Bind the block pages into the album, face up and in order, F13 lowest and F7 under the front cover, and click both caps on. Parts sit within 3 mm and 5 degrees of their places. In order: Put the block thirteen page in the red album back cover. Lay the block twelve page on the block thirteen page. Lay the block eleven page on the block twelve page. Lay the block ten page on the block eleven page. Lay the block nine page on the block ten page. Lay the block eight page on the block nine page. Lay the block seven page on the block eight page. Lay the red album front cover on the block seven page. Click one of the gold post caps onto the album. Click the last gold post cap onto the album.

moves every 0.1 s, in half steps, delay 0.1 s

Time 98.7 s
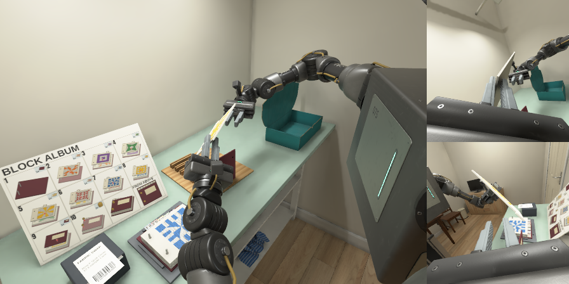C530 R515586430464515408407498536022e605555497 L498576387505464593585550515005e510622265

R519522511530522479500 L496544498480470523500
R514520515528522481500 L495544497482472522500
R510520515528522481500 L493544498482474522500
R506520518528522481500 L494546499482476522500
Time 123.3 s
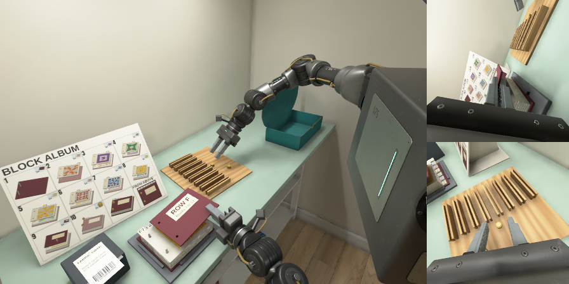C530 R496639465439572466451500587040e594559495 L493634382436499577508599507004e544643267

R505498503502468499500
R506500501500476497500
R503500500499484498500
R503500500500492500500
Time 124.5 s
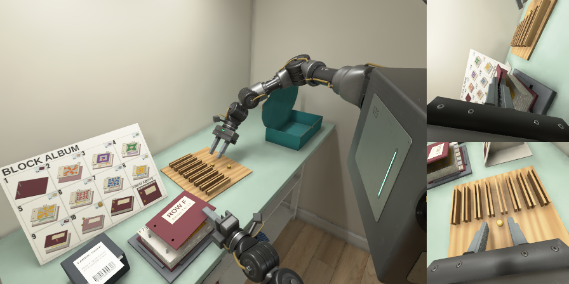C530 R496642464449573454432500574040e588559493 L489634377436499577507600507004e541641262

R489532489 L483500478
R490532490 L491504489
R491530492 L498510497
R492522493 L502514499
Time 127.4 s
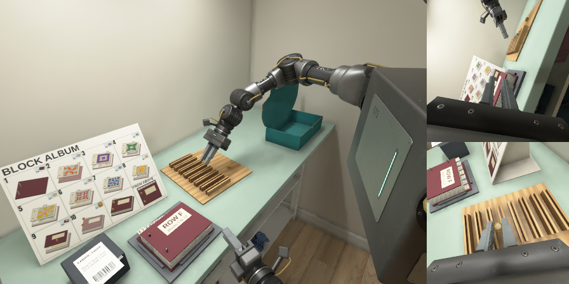C530 R484635440445573460441500581017e576557489 L507636360450495586510599511015e546635237

R458492401500516500500
R457492399500514500500e427502458 L500500500
R458492398500514500500e421496450 Le498498497
R457490397500514500500
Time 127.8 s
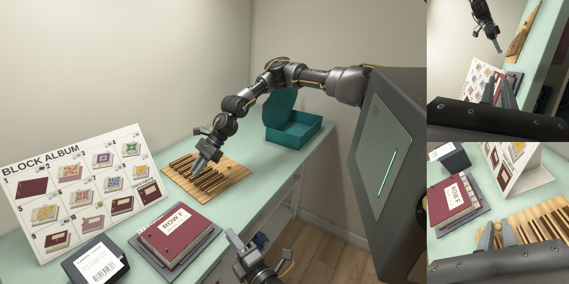C530 R475633419441573466450500587017e561557480 L508636360450495587511599511015e546634237

R459492400500512500500
R458488398501512502500
R459492400501512502500
R458490398500512500500e424494412 L500500500500502500500
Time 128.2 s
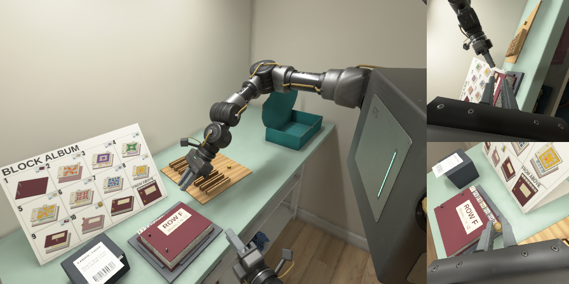C530 R467631398438573471458500591017e544558466 L508636360450495587511599511015e545634237

R457490399500512500500e427490407
R457488399500510500500
R461496401500510500500
R463512407500510500500
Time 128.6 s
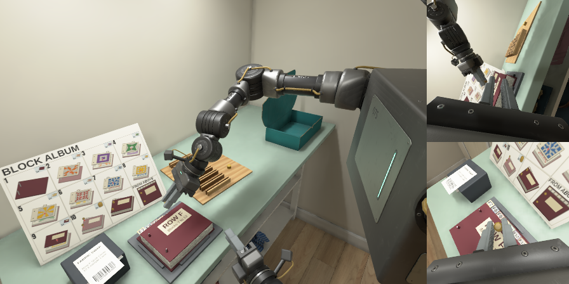C530 R458629377436573476465500594017e531557446 L508636359451495587511599511015e545634237

R469522425
R479524448500504500500
R489518473
hold
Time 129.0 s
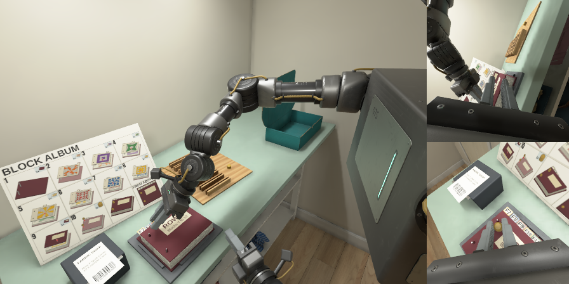C530 R453634365435573479469500595017e526560434 L507636359451495587511599511015e545634237

hold
hold
hold
R495504497
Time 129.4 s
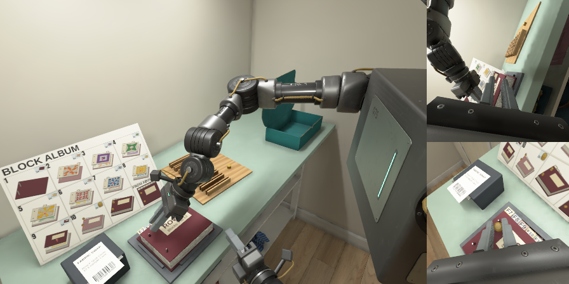C530 R453634365435573479469500595017e525561433 L508636360451495587511599511015e545634237

R489506496
R481512495501500502500
R477514493
R482512494
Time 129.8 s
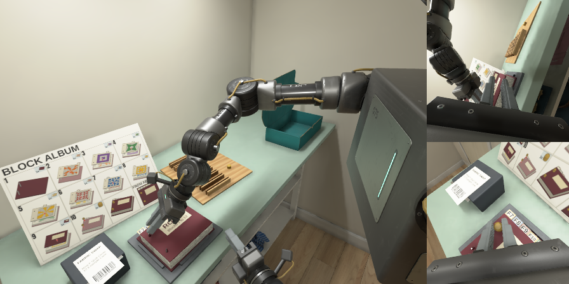C530 R449636364435573479469500595017e524563430 L508636360451495587511599511015e545634237

R489508496
R497510500
R500512500
R500514500
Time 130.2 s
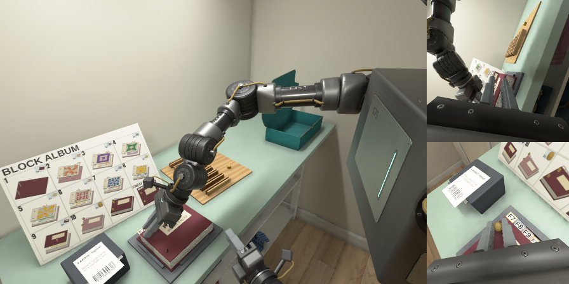C530 R448639363435573479469499595017e524565428 L508636360451495587511599511015e545634237

R500514500
R500516500
R500516500
R500520500
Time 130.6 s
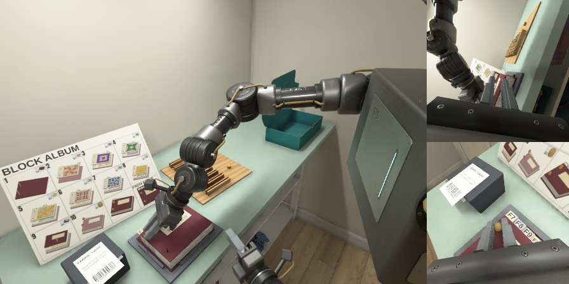C530 R448640363434572479469499595017e524566428 L508636360451495587511599511015e545634237

R500522500
R500524500500500497500
hold
hold
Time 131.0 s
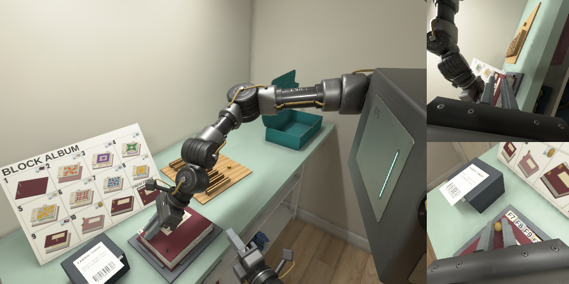C530 R448640363433571479469499595017e524567429 L508636360451495587510599511015e545634237

R500514500
R500506500
R500502500
R499498498
R499496498
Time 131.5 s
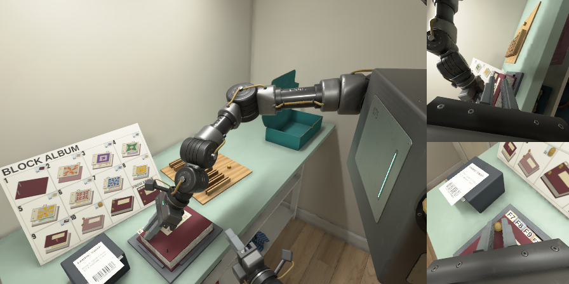C530 R448640363434572479469500595017e524566428 L508636360451495587511599511015e545634237

hold
hold
hold
R501496502500500500519
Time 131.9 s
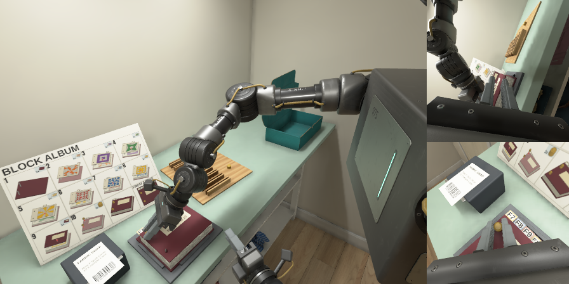C530 R448640363435573479469500595017e524566428 L508636360451495587511599511015e545634237

hold
hold
hold
hold
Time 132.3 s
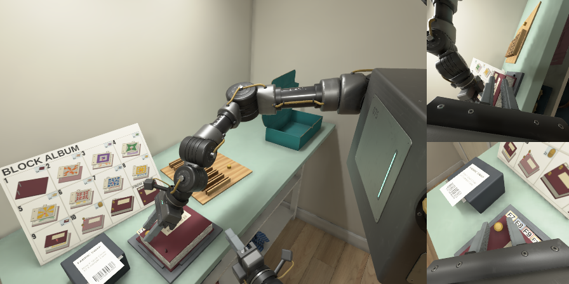C530 R448640363434573479469500595036e524566428 L508636360451495587511599511015e545634237

R504494502
R508484504
R514466505
R521456507
R525456513500502500500e504462525
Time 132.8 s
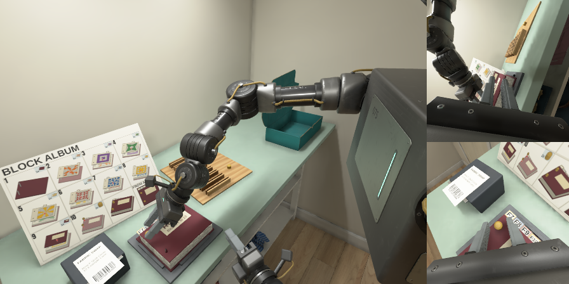C530 R450635364434572479469500595036e525562431 L508636360451495587511599511015e545634237

R529466521
R536482543500506500500
R547498567500512500500
R558502584500516500500
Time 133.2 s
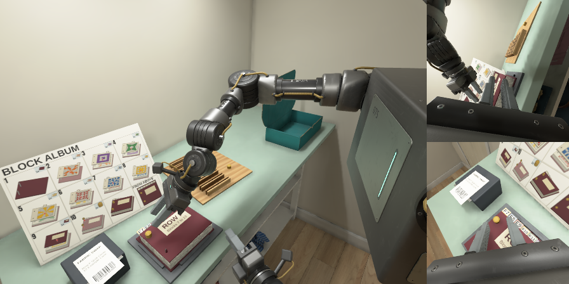C530 R457629371434572481472500596036e528558441 L508636359451495587511599511015e545634237

R564504592499516498500
R567504595500518497500
R567504595502520499504e540490568
R565504596500522500500e545486564
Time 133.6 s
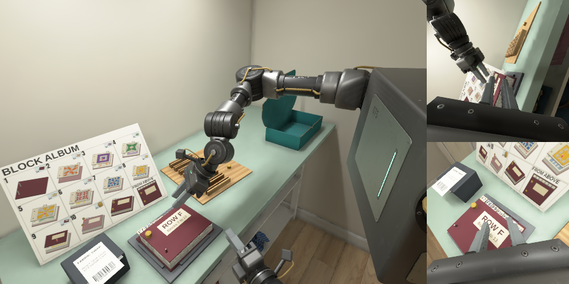C530 R470630390432573489484500599036e537557456 L508636360451495587511599511015e545634237

R565504596500522500500
R567506598502522499500
R567506598502524499500
R567504598502526499500
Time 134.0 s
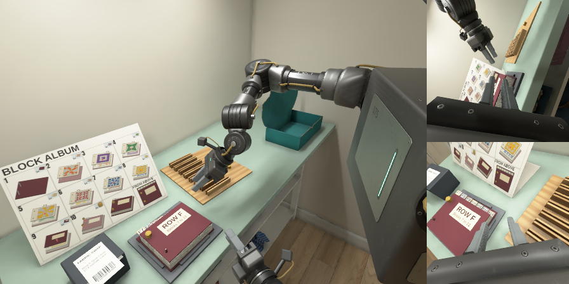C530 R484630410431572500500500600040e547555469 L508636360451495587511599511015e545634237

R567504598500526500500e555486548
R567504598499526498500e557486550
R568504599500528497500e557490544 Le504502502
R568504599502530499500e556494540
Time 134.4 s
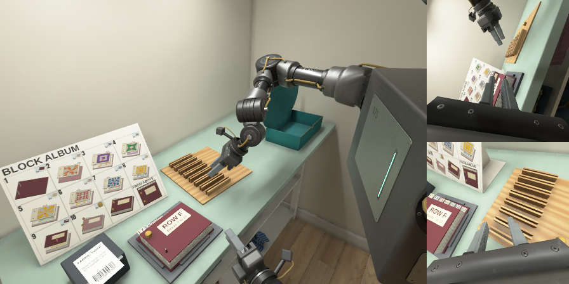C530 R498631430432573512518501598040e559553479 L508637360451496587511599511015e545635237

R567506598502530499500e560496537
R567520595502530499500e562506537
R558526587500528500500e566516535 L500500500e500504500
R544530562500520500500e554520526 Le498506501
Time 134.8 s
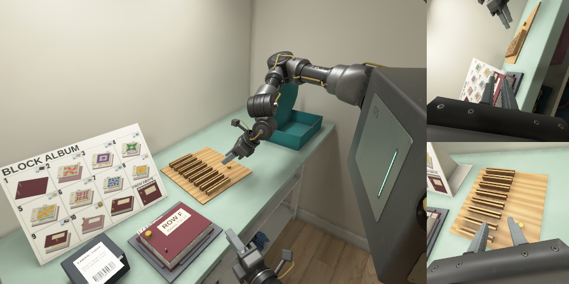C530 R510633447436573525536500593040e569553486 L508636360451495587511599511015e546634237

R528530539500512500500
R511516517502506499500
hold
hold
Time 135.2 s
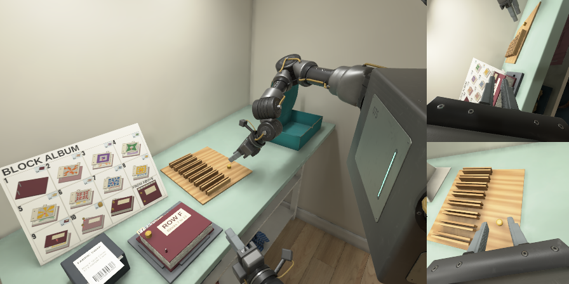C530 R517638457439573531546500589040e577557489 L508636360451496587511599511015e545634237

hold
hold
R497504502
R494510502
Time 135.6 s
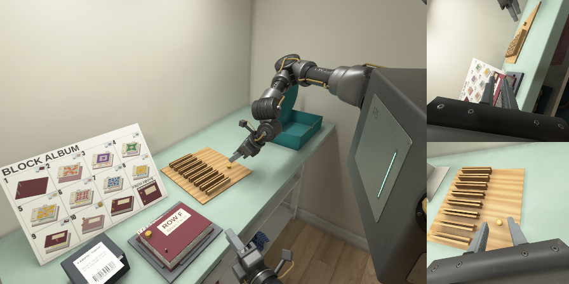C530 R516638457439573532546500589040e577557489 L508636360451495587511599511015e545634237

R492518503
R491526505
R488530507498500501500
R485532507
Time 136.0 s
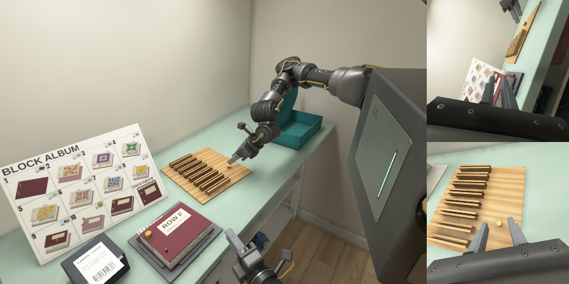C530 R515643458440573532546500589040e580562490 L508636360451495587511599511015e545634237

R487530505
R488528504
R491520505
R494512502
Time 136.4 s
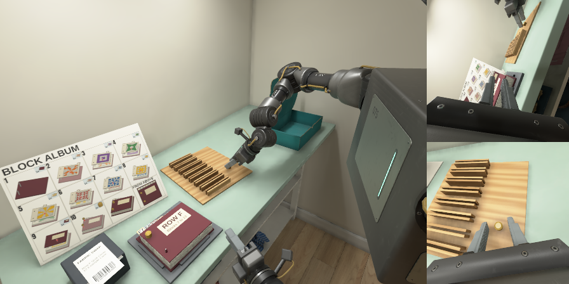C530 R512648459440573531546500589040e581566490 L508636360451495587511599511015e545634237

R497506500
hold
hold
hold
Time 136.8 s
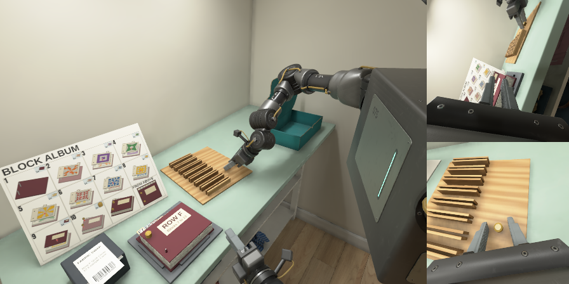C530 R511650459439573531546500589040e582567490 L508636360451495587511599511015e545634237

R500500500500498500460
hold
hold
hold
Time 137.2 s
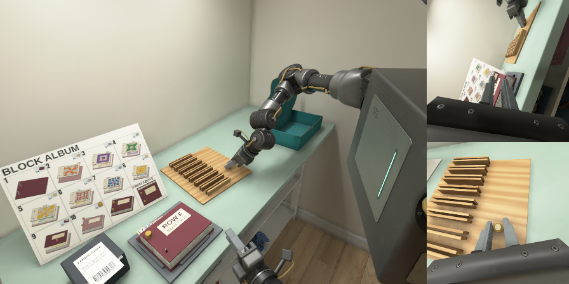C530 R511650459439573531545500589018e583567491 L508636360451495587511599511015e545634237

hold
hold
R500494500
R500484500
R498472494
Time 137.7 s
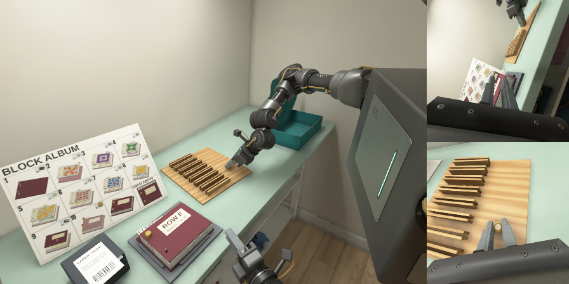C530 R511649459439573531545500589017e583567491 L508636360451495587511599511015e545634237

R495460484500496500500
R485456461500490500500
R473466433500482500500e439474474
R461478408502476499500
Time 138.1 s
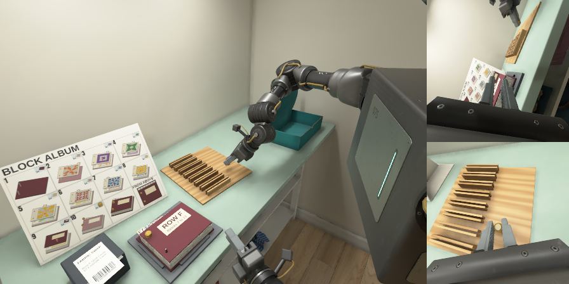C530 R508641451437573526539501592017e575561488 L508636360451495587511599511015e545634237

R456484395502472499500
R455486388500472500500
R454484386500472500500e416494444
R456484389500472500500e423488441
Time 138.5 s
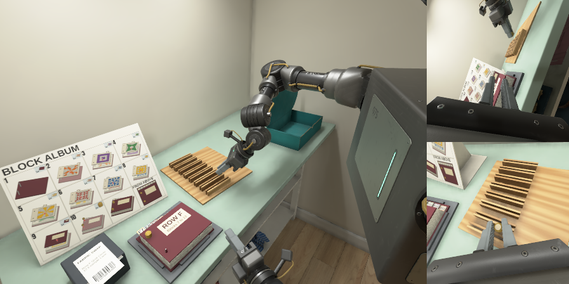C530 R500638432433573515522500598017e562560481 L508636360451495587511599511015e545634237

R455484388500474500500e424488435
R456486389500476500500e431494432
R456486389498476501500e439492436
R456484389498476501500e447496435
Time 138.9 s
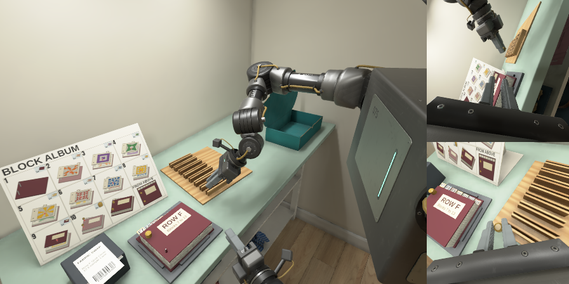C530 R489635406432573501502500600017e542558464 L508636360451495587511599511015e545634237

R456484389500476500500e449496431
R456484389500478500500
R456484389500480500500
R458484391500480500500
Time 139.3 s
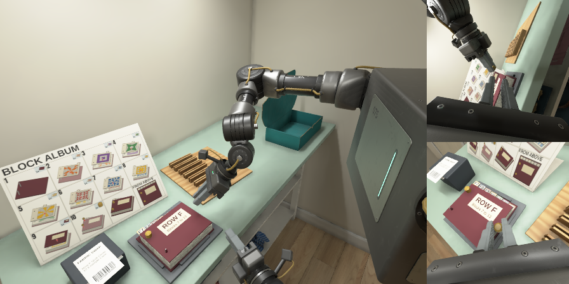C530 R481632385432573491487500599017e534557452 L508636360451495587511599511015e545634237

R458484391498480501500
R459490395498482501500e469500428
R461504398498484501500e470506427
R467514416500488500500
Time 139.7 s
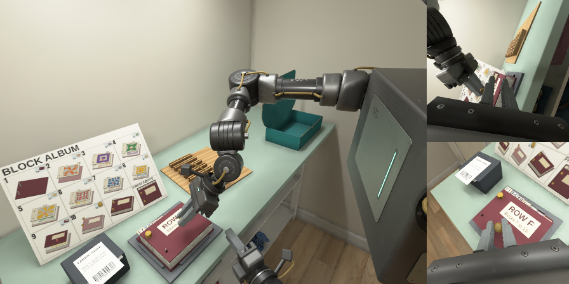C530 R471630360434573481473500596017e525558432 L508636360451495587511599511015e545634237

R478522443500492500500
R488518471
R495510491498498501500
hold
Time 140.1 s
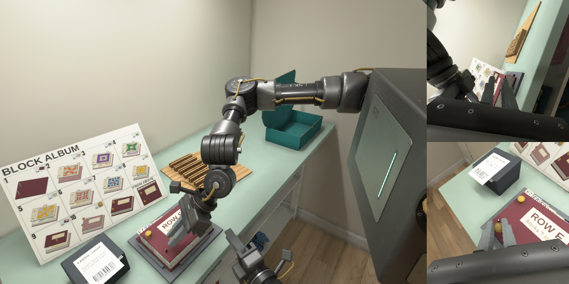C530 R468634352435573479469500595017e523560426 L508636360451495587511599511015e545634237

hold
hold
R494504499
R488508497
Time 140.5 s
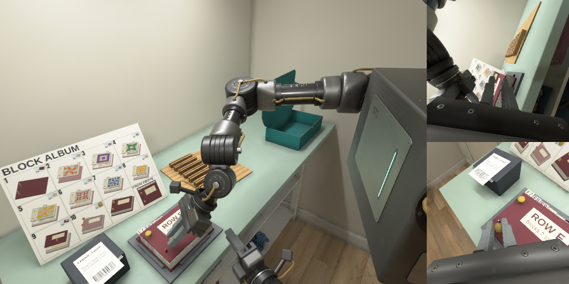C530 R468634352435573479469500595017e523561426 L508636360451495587511599511015e545634237

R481514495
R477516490499500498500
R481514492
R488510494
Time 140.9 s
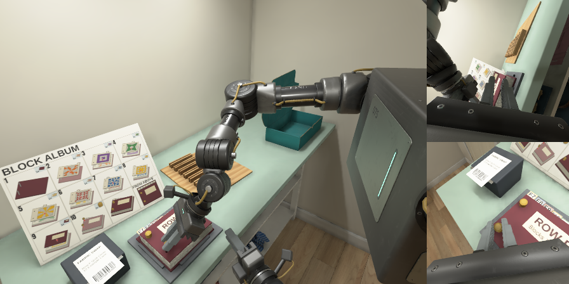C530 R463637350436573478469501595017e523563424 L508636360451495587511599511015e545634237

R494510499
R498512501
R501514502
R500516500
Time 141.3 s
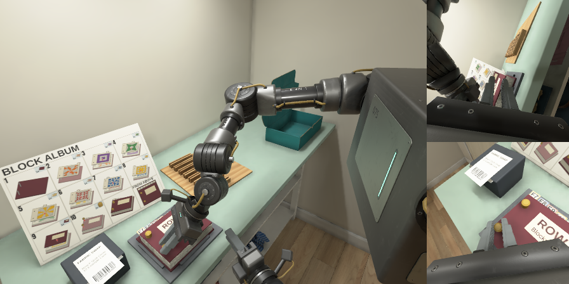C530 R463639350435573478469501595017e523565423 L508636360451495587511599511015e545634237

R500516500
R500516500
R501522502
R500522500
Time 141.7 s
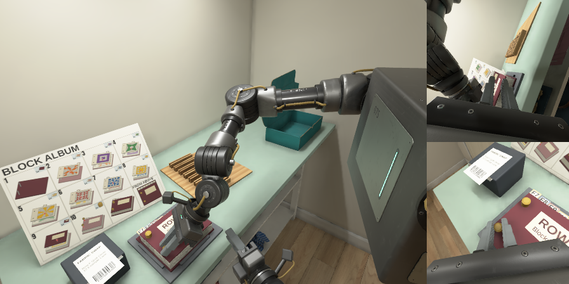C530 R463640350434572478469501595017e523566423 L508636360451495587510599511015e545634237

R500524500
hold
hold
hold
R501512502
